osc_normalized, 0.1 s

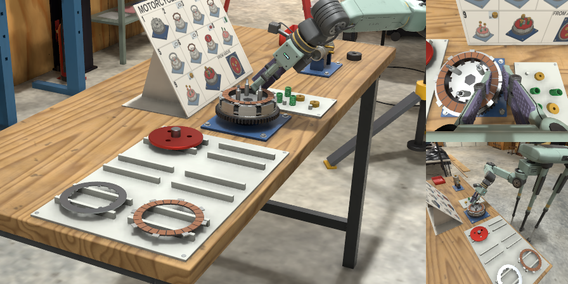R 692 165 81, 61 25 -75, 38 -92 0, 21. Base. Camera -447 1326 626, 69 -61 -40, -66 -75 2

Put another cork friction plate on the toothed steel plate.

[-0.001, 0.000, -0.011, 0.003, 0.000, -0.004, 0.49, 0.000, 0.000, 0.000]
